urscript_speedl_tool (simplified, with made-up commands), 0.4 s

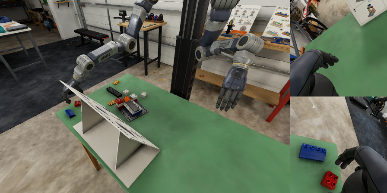R -422 519 616, 0 100 0, -94 0 -33, 60, tips 15 9 124, 24 84 125, 6 84 125, -10 40 66, -21 39 60. L 332 398 462, 0 100 0, 56 0 83, 96, tips 15 12 123, 21 -106 124, 4 -106 125, -13 -107 122, -28 -104 102. Base. Camera 563, -1 63 77, 100 2 0

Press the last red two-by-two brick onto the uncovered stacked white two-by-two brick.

right: speedl(in_tool([0.001, 0.002, 0.034, 0.00, 0.00, 0.00]), a=5)
right: rq_move(158)
right: set_thumb([0.000, 0.032, 0.000])
right: set_index([0.000, -0.033, 0.000])
right: set_middle([-0.001, -0.030, 0.000])
right: set_ring([0.000, 0.000, 0.000])
right: set_little([0.000, 0.000, 0.000])
left: speedl(in_tool([0.000, 0.000, 0.000, 0.00, 0.00, 0.00]), a=5)
left: rq_move(0)
left: set_thumb([0.000, 0.000, 0.000])
left: set_index([0.000, 0.000, 0.000])
left: set_middle([0.000, 0.000, 0.000])
left: set_ring([0.000, 0.000, 0.000])
left: set_little([0.000, 0.000, 0.000])
set_base([0.000, 0.000, 0.000])
